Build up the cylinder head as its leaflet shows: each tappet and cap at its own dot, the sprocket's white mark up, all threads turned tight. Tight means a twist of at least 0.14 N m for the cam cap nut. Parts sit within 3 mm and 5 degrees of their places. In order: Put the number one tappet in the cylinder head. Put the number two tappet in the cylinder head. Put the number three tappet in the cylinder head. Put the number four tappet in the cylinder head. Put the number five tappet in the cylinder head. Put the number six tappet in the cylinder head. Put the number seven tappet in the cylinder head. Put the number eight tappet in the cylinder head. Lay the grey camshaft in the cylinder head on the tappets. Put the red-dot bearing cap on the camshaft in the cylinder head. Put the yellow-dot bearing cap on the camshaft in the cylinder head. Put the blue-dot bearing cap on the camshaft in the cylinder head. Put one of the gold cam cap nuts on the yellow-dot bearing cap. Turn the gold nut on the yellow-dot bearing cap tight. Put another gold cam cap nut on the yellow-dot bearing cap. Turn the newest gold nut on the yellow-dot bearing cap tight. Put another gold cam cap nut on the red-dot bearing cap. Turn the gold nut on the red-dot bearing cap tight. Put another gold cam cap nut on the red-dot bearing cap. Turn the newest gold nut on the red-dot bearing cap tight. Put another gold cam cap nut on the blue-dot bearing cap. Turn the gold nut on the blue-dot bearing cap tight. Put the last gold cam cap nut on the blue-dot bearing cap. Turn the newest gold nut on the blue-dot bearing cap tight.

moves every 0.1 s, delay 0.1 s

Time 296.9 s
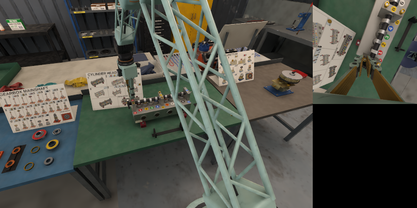C543 R456653435500600500542500409012e495488358 E484543

R500500500500541500500
R500500500500541500500
R500500500500541500500
R500500500500541500500
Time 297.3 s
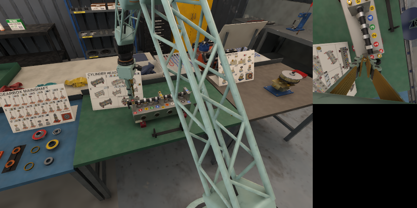C543 R456653435500600500474500403012e495488358 E484543

R500500500500541500500
R500500500500541500500
R500500500500541500500
R500500500500541500500
